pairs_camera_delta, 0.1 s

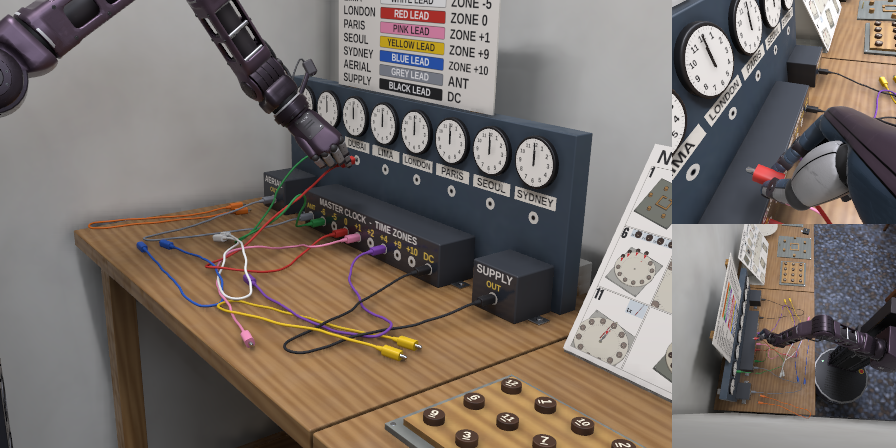R 14 -111 1399, 43 54 72, 55 48 -68, 2, tips 14 27 106, 13 47 106, 6 38 52, -8 36 47, -18 35 43. Base. Camera 492, 0 -95 -31

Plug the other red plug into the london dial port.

position x=+13 y=+10 z=-25 rotation rx=+4.4 ry=-1.4 rz=+2.9 grip=-2 thumb thumb_x=+2 thumb_y=+24 thumb_z=-9 index index_x=+4 index_y=-22 index_z=-10 middle middle_x=+0 middle_y=+0 middle_z=+0 ring ring_x=+0 ring_y=+0 ring_z=+0 little little_x=+1 little_y=-1 little_z=+0 | base forward=+0 left=+0 turn_left=+0.0
